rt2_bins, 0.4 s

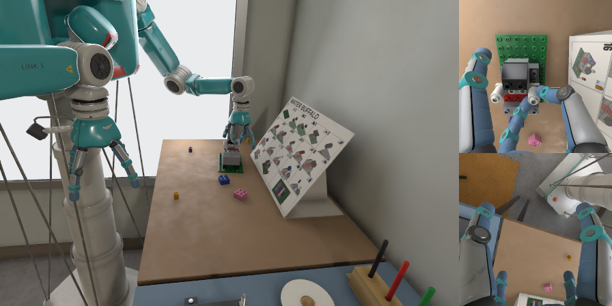R 273 -200 203, 0 1 -100, 0 100 1, 126, tips 0 -73 123, 72 0 123, 0 72 123, -72 0 123. L 425 349 96, 0 -1 -100, 46 89 -1, 8, tips 0 9 122, 76 0 122, 0 -13 122, -75 0 122. Base. Camera 624 -567 478, -22 88 -42, 96 27 6

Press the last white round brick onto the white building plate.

0 128 128 128 128 128 128 0 128 128 128 128 128 128 128 128 128 128 128 128 128 128 127 128 128 128 255 128 128 128 128 128 128 128 128 128 128 128 128 128 128 128
